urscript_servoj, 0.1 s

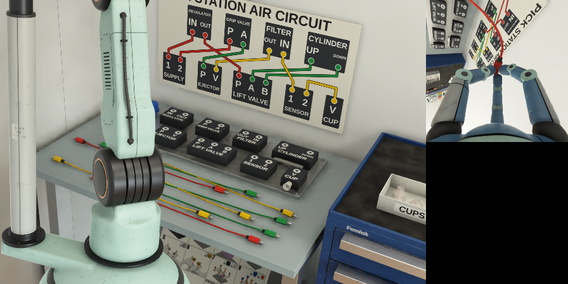R joints -45 9 61 -53 89 52, 490 187 565, 64 -40 -65, 69 -8 72, 8, tips 0 -12 145, 10 7 146, -9 7 145. Torso joints 261. Base. Camera -994 -445 934, 84 24 -49, 30 -95 6
servoj([-0.7924, 0.1509, 1.0562, -0.9314, 1.5502, 0.9085])
rq_move(241)
set_thumb([0.000, -0.012, 0.145])
set_index([0.010, 0.007, 0.146])
set_middle([-0.009, 0.007, 0.145])
set_torso([0.261])
set_base([0.000, 0.000, 0.0000])

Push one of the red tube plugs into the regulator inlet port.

servoj([-0.9611, 0.2088, 0.9884, -0.9352, 1.7330, 1.0009])
rq_move(255)
set_thumb([-0.001, 0.003, 0.137])
set_index([0.004, -0.005, 0.139])
set_middle([-0.002, -0.007, 0.138])
set_base([0.000, 0.000, 0.0001])
